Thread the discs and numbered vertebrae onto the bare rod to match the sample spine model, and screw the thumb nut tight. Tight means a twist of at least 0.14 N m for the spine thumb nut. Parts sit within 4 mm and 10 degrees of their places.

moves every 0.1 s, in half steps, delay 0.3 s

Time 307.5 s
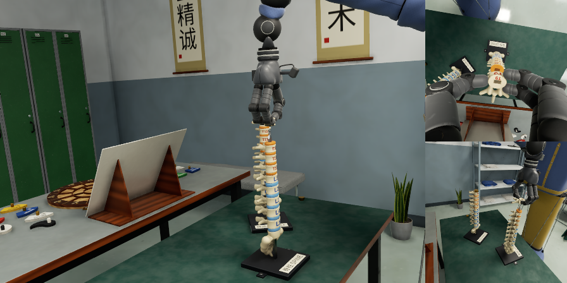C510 R540541527499600501445500416025t500475658i515522660m485523660e580418621

R501512498
R501510496
R501510496
R501514496
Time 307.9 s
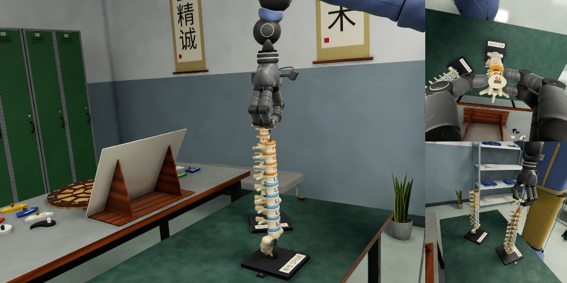C510 R539544528498600498446497416025t500475658i515522660m485523660e580421624

R501518498e496512499
R501522498e494514500
R503526497e492518500
R501522498
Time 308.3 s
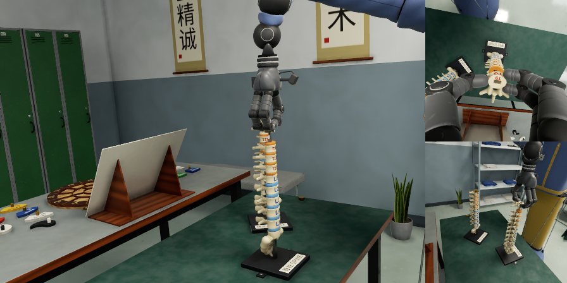C510 R539547527498600498447497416025t500475658i515522660m485523660e579423624

R501516498
R501508498
R503504497
hold
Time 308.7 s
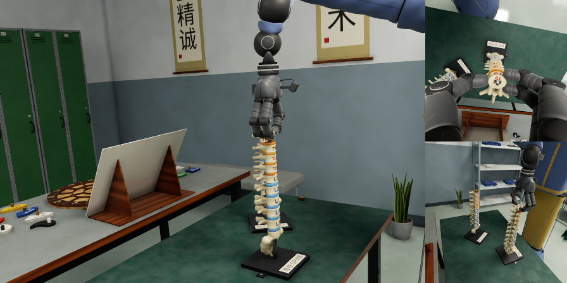C510 R539552527498600498447497416025t500475658i515522660m485523660e577426623

hold
Rt500503500
R501500496t500501500i500499500m500499500
Rt500499500i500501500m500501500
R501498498t500498500i500502500m500502500
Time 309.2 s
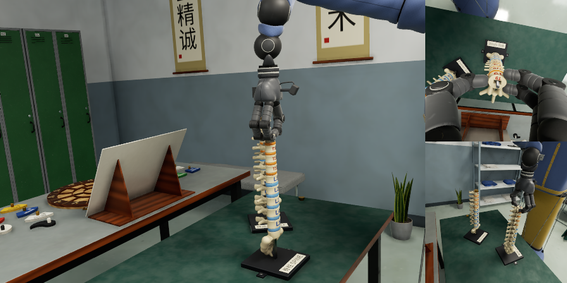C510 R539553527498600498447497416025t500475658i515522660m485523660e577427623

R501490498t500497500i500504500m500504500
R501482498t500495500i500505500m500505500
R503468497t500495500i500507500m500505500
R505458503500498500500t500497500i500505500
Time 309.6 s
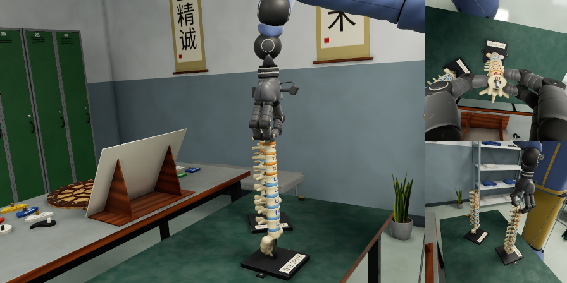C510 R539553527498600498447497416028t500473658i515523660m485524660e577426623

R515452523500490500500
R531454547499484498500e544464549
R545462572499478496500
R554474588499472496500
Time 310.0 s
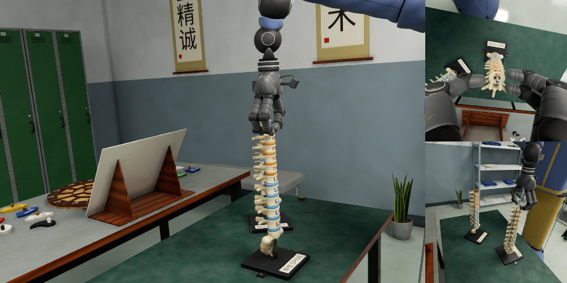C510 R540546528498600498448497415039t500468658i515530660m485529660e581422626

R559488595496470495500
R559500595496468495500e571504593
R557512596496468493500e571510587
R554520594496466493500e572516585
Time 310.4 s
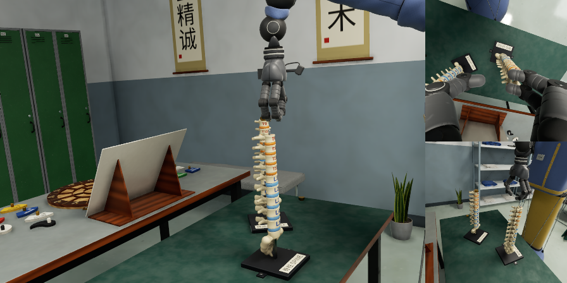C510 R549539544499600496463497407039t500468658i515530660m485530660e594417644

R554530592496466493500e570528585
R553538590494464494500e568534578
R549546590494464495500e567538574
R546552588494464495500e565540568
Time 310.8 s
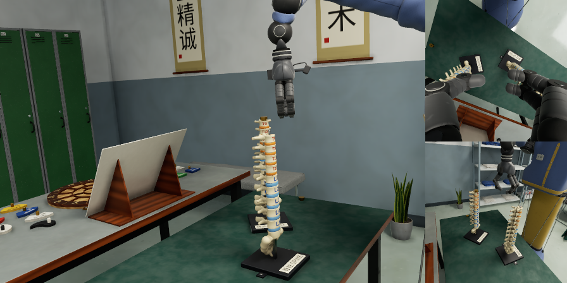C510 R561543565504600493487494401039t500468658i515530660m485530660e609420662

R543558585495462497500e561542561
R539564584496462499500e557544556
R535566581496462501500e553546549
R533568580496462501500e552546547
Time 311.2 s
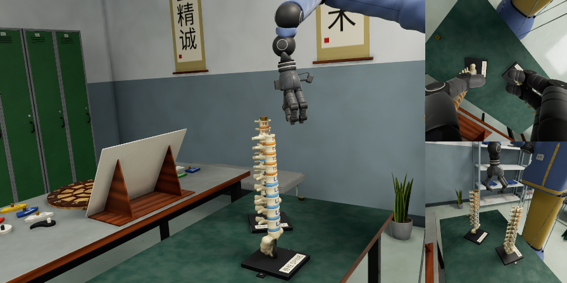C510 R571553584510599490513488401039t500468658i515530660m485530660e623428676

R530572579497462503500e550546541
R529574579497460505500e550544539
R528574577500460506500e547550536
R524574576500462508500e555574542
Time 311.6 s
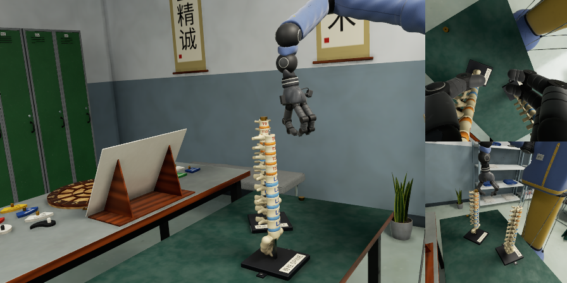C510 R577568602512599489539485409039t500468658i515530660m485530660e634437686

R522576577501462510500e559576541
R522578577503462510500e560580538
R519578576505464509500e559576534
R519580574505464509500
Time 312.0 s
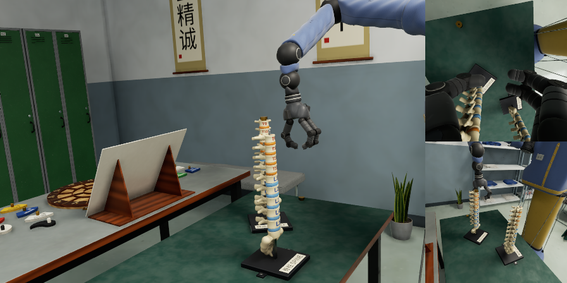C510 R582584619511599490564485424039t500468658i515530660m485530660e644450694

R517578576505464511500
R515578575505466511500
R515580575505468511500
R512582574505468509500e537536512
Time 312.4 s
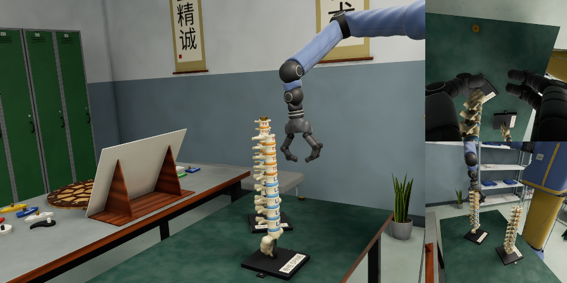C510 R586601635507600494583490444039t500468658i515530660m485530660e655463700

R509582570505468509500e528534508
R508582567504472507500
R507572556504476505500
R506566540503480503500e533570506
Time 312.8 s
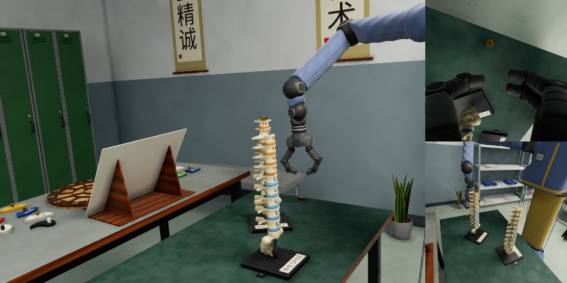C510 R588619651502600497594497466039t500468658i515530660m485530660e661471702

R503546524503486503500e537574505
R505538515503492503500
R502524506501496502500
R499508498501498502500
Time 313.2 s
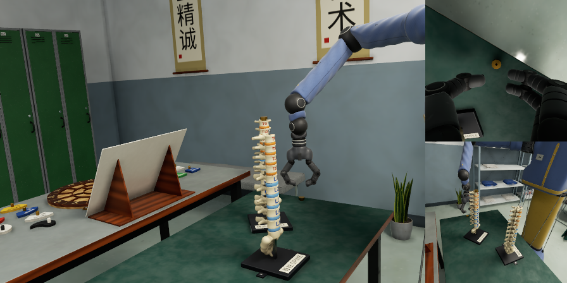C510 R590634662501600499598499482039t500468658i515530660m485530660e666482703

hold
hold
hold
hold
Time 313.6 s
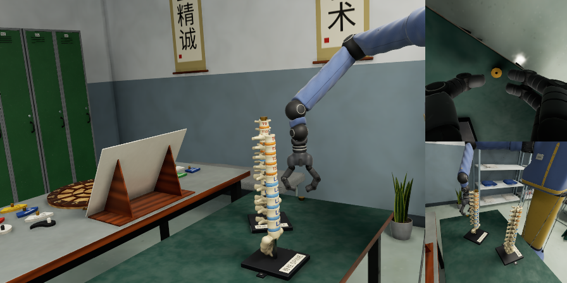C510 R590639664500600499599500485039t500468658i515530660m485530660e667485703

R499506498t500504500i500496500m500497500
R499514496i500498500m500499500
R501530496i500497500m500497500
R501538498500498500500i500500499m500499500
R501534498t500502499i500498499m500498499
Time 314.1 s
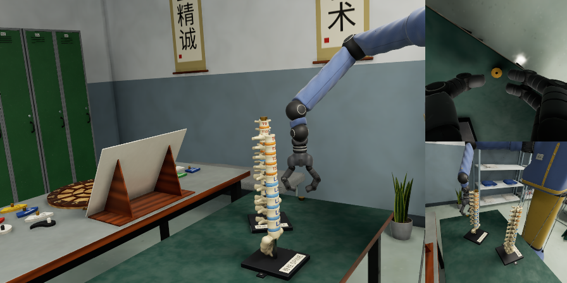C510 R590640664499600500599501485036t500470658i515529660m485529660e666486703

R500520500t500499500i500499500m500499500
R501510498t500501500i500498500m500498500
R503504497t500499500i500500501m500499500
R501500498t500500501
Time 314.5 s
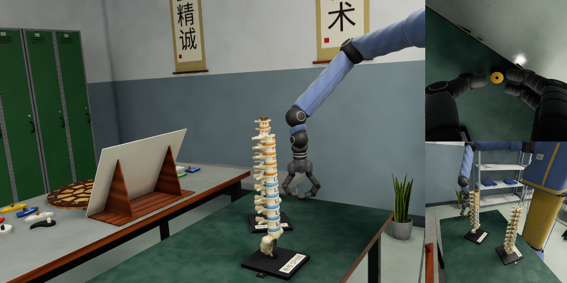C510 R589647664500600499599500486032t500473658i515527659m485527660e664490702

R501500498m500501500
hold
hold
R499496498
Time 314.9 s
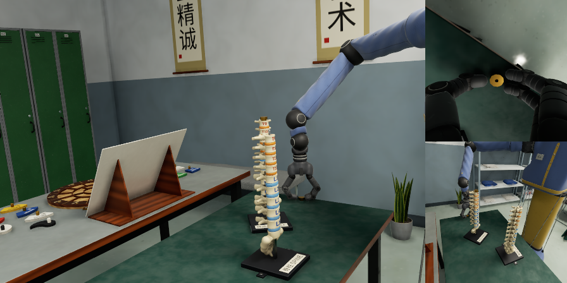C510 R590649664500600499599500486032t500472658i515527660m485526660e664491702

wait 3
Rt500505500i500495500m500495500
hold
Rt500505500i500495500
Rt500503500i500495500m500495500
Rt500502500i500495500m500495500
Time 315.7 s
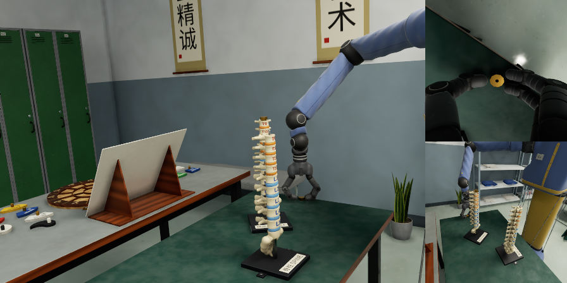C510 R590649664499600499599500486028t500474659i515525660m485525660e664491702

Rt500503500i500495500m500495500
Rt500503500i500495500m500495501
Rt500498499i500500499m500495500
Rt500500499i500499499m500500499
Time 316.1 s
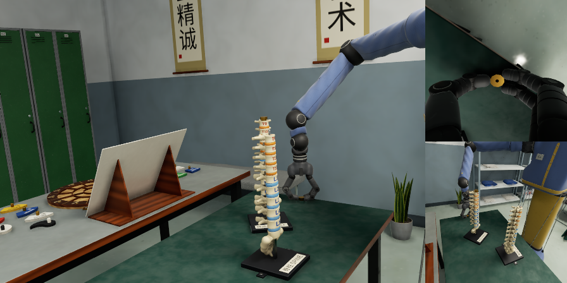C510 R590649664499600499599500486018t500478659i515519660m485519660e664491702

Rt500503498i500497498m500499498
Rt500506498i500496499
Rm500498499
Ri500496498m500497499
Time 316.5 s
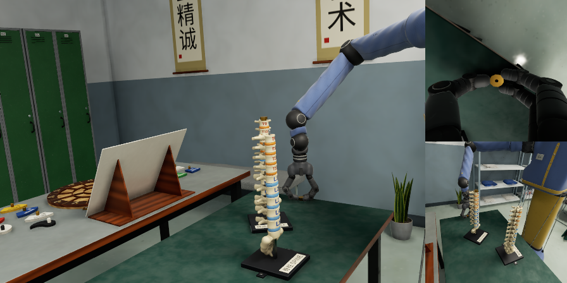C510 R590649664499600499599500486017t500478659i515518660m485516660e664491702

Ri500495498
hold
hold
R501494498
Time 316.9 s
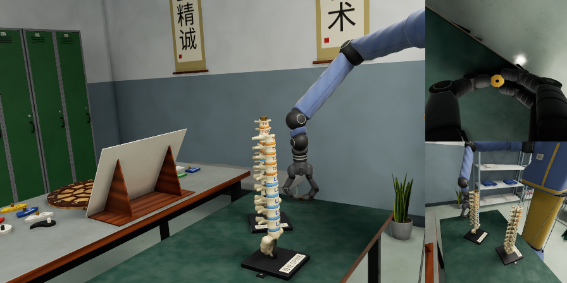C510 R590649664499600499599500486015t500480658i515518660m485516659e664491702

R501490498
R501486498
R501480498
R500468492500498500500
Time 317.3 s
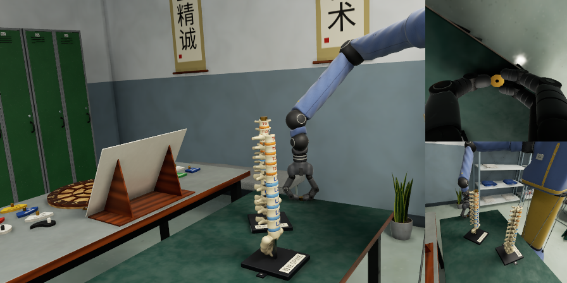C510 R590648664499600499599500486015t500480658i515517660m485516659e664490702

R499458484500494500500e499476502
R498446465500490500500e496476501
R496436447502486499500e492476500
R495428428502482501500e487472500
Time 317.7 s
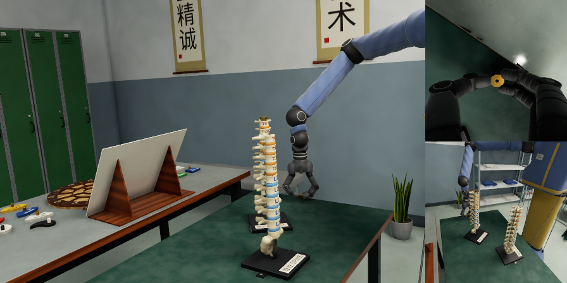C510 R590644663499600499599501487015t500480658i515517660m485516660e665487702

R493426416501478502500t500505498m500496499e480472498
R489424411501476504500i500495498e476470497
R489424409501474504500m500496498e465472490
R487420410501474504500t500506498i500494498m500495498e464468492
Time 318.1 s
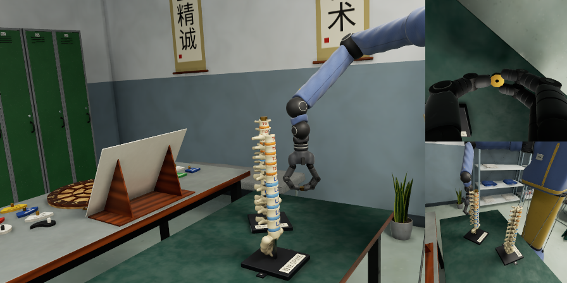C510 R589631651498600500600502498015t500480658i515517660m485516660e663481702

R486420412503474503500m500496498
R484420415503472503500t500506497
R483418417503472503500i500494497e449458482
R481416418503472503500e443452478
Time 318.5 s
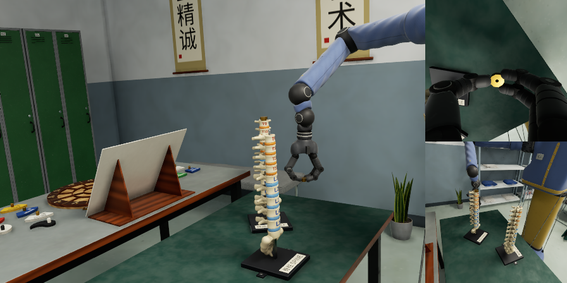C510 R586615633494600501599506516014t500480659i515517660m485516660e655474700

R479414419504470505500e442450474
R478414421503470503500e446448475
R476412424502470501500m500495498e442446468
R473412425504470501500e438442462
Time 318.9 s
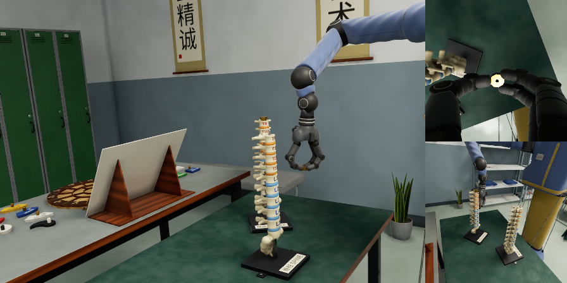C510 R583598616490600502593508536014t500480659i515517660m485516660e642464695

R473412425504470499500e439440458
R471412425503470497500e443438457
R467412426503470497500e447434456
R464414425503470497500e447436449
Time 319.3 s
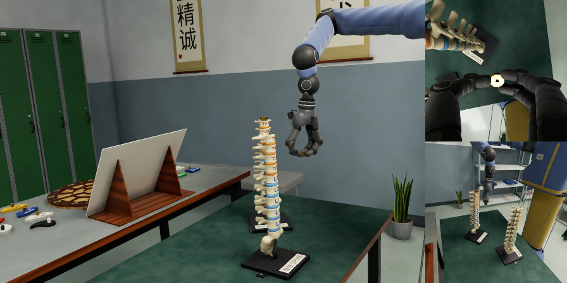C510 R577580601488599502582509556014t500480659i515517660m485516660e628452687

R462414424503470495500e451436450
R460418424503470495500e452440446
R458422423500470494500e455442443
R454426420500470494500t500504499i500495498m500497499e453444437
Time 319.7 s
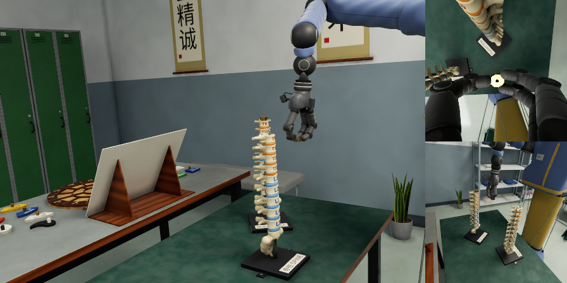C510 R571563586489599502568506573014t500480659i515517660m485516660e616437675

R451428417500472494500t500504498m500496498e457420421
R450438413500472494500m500497498e457422415
R449444409500472494500e454446418
R448456405498474494500t500504498e449472422
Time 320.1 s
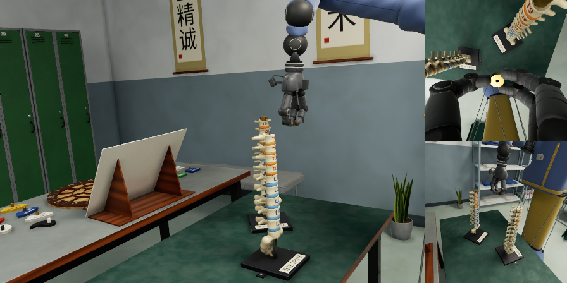C510 R562547570493600501551502586014t500480659i515517660m485516660e605422660

R445466404498476494500
R446482399499476496500
R450496398499478498500
R460510410499482498500
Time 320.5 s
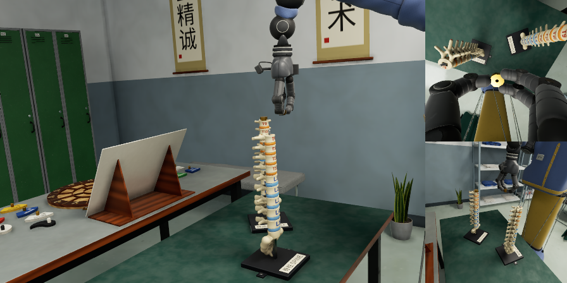C510 R551537551497600501534500594014t500480659i515517661m485516660e594413641

R468518428500484500500e458514438
R479522452498488501500e471514461
R489522470
R496516487499496502500t500505497m500496498
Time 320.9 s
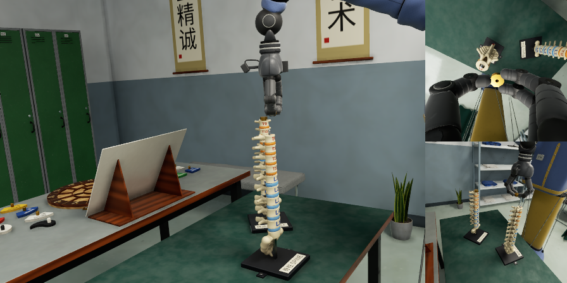C510 R541537532501600500519499598014t500480659i515517661m485516660e583414623

R500510494t500505498m500497499
Rt500504498
R503500495
hold
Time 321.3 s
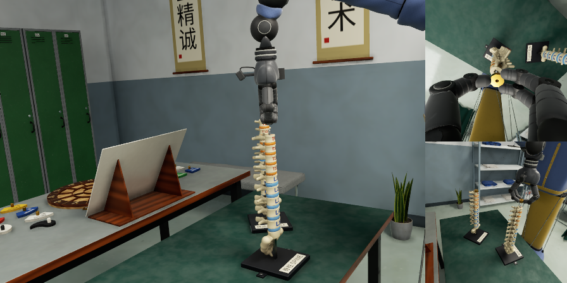C510 R539541527500600500514500599014t500480659i515517661m485516660e580416620

hold
hold
R502500499502500506500
R504502499502498514500
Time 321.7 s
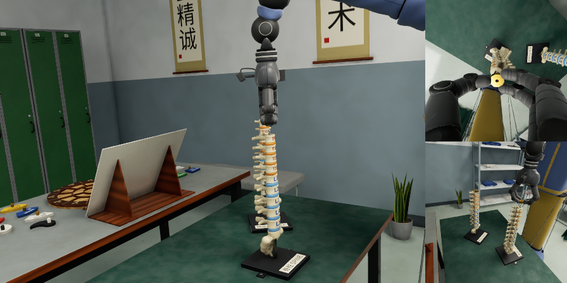C510 R539542526500600500514500599014t500480659i515517661m485516660e580416620

R503502497502498514500
R501500496500500508500
R501502496
R501504498501500502500
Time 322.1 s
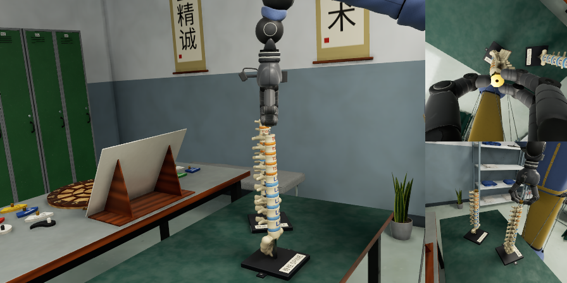C510 R539542527493600501513500599014t500480659i515517661m485516660e581415620

R501506498
R501506496
R501508496
R501508498
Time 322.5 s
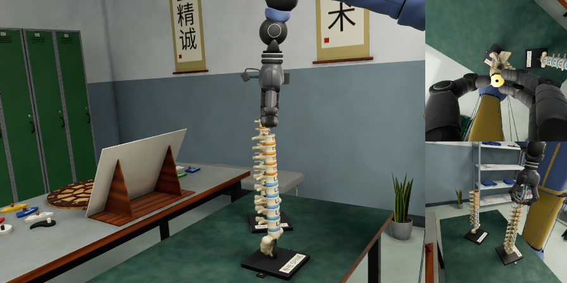C510 R539544527491600501513500599014t500480659i515517661m485516660e580416620

R501506498
R501502498
hold
hold
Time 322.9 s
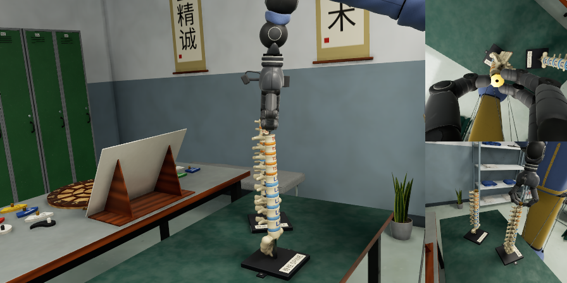C510 R539546527491600501513500599014t500480659i515517661m485516660e580417620

Rt500505498i500494497m500496498
R501500498499500498500m500495498
R501504498499500490500t500506498
R502508499499500484500
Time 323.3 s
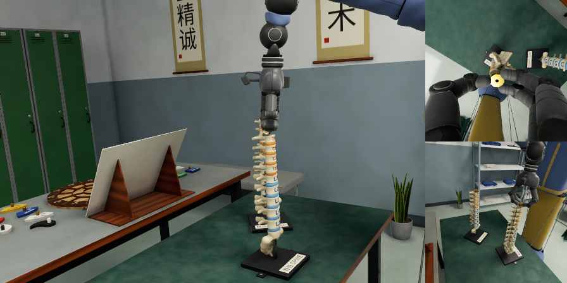C510 R539546527491600501513500599014t500480659i515517661m485516660e580417620

R500506500498500486500
R501502498498502494500
R502500499500514500500t500507497i500494497
R502500499502528499500t500508496i500493497m500495497
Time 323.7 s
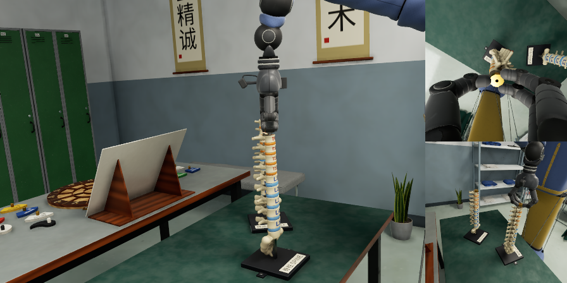C510 R539547527500600500513500599014t500479659i515516660m485515660e578420620

R502500499500552500500t500507496i500494497
R502500499500572500500t500508496i500493497e497522509
R502498499500588500500m500495497
R504498499500596500500t500509496
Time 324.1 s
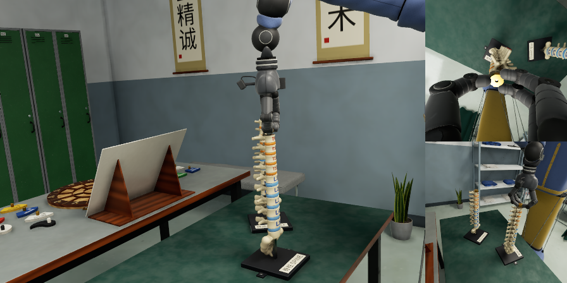C510 R539547527500600500533500594013t500480659i515516660m485515659e578422621

R504498499500598500500
R504500499500600500500e492530509
R504498499502600499500
R506498498502600499500
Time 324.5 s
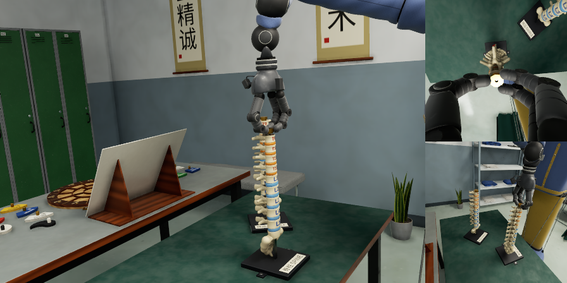C510 R539547527500600499584501554013t500479659i515516660m485514659e577428624

R506500498500600500500
R506498498500600500500e497526509
R506498498500600500500
R505498496500598500500e497518503
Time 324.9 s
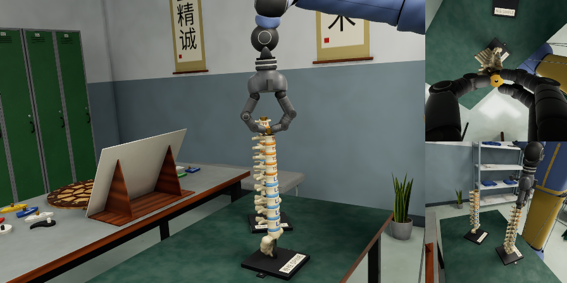C510 R539547527500600500599500486013t500479659i515515660m485514659e576433625

R505498496500594500500e501490498
R505498496500592500500e503486495
R505498496500596500500
R505500496500598500500
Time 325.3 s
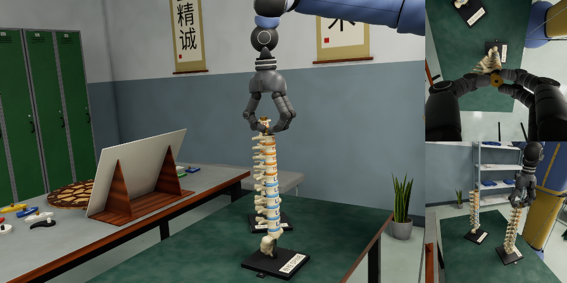C510 R539547527500600499567499425013t500479659i515515660m485514659e575434625

R505498496500596500500e498508501
R505498494501594502500e504476493
R505498494501594502500
R505498494500596500500e497514505
